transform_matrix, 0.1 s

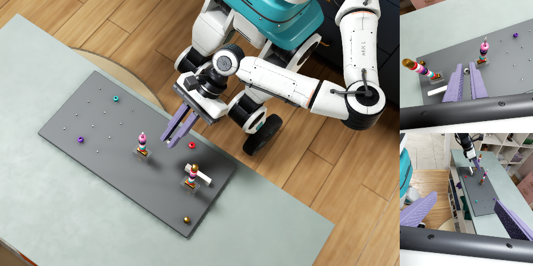R 365 -299 387, 21 80 -57, 98 -18 10, 128. L 560 153 136, 63 -2 -78, -4 -100 0, 14. Camera 961 460 1344, -35 -20 -91, -69 72 11
right matrix: 0.023 0.978 0.206 0.365 0.578 -0.181 0.796 -0.299 0.816 0.101 -0.570 0.387; gripper: 0.128
left matrix: 0.779 -0.035 0.626 0.560 -0.026 -0.999 -0.024 0.153 0.627 0.002 -0.779 0.136; gripper: 0.014

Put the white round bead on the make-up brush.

right matrix: 0.023 0.978 0.206 0.365 0.578 -0.181 0.795 -0.299 0.816 0.101 -0.570 0.387
left matrix: 0.774 -0.122 0.621 0.568 -0.094 -0.993 -0.077 0.132 0.626 0.001 -0.780 0.177; gripper: 0.000
